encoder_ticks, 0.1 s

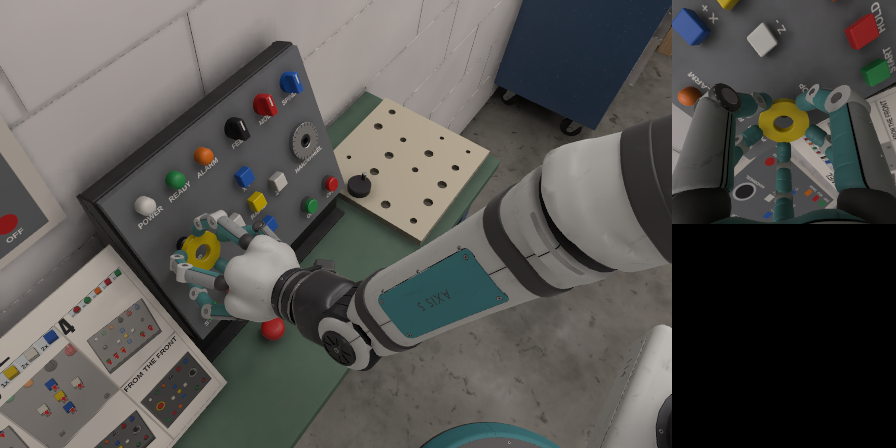R joints -20 24 130 -153 44 78, 661 138 229, 93 0 -38, 0 100 1, 51, tips 0 -34 146, 32 -11 146, 20 27 146, -20 27 146, -32 -10 146. Torso joints 774. Base. Camera 335 341 831, 31 -47 -83, -81 -59 4
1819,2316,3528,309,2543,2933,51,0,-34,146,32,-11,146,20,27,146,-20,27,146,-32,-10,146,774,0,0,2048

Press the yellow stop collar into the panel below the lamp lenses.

1816,2317,3528,314,2546,2931,36,0,-30,145,26,-9,144,17,23,144,-17,22,145,-27,-8,144,774,0,0,2048
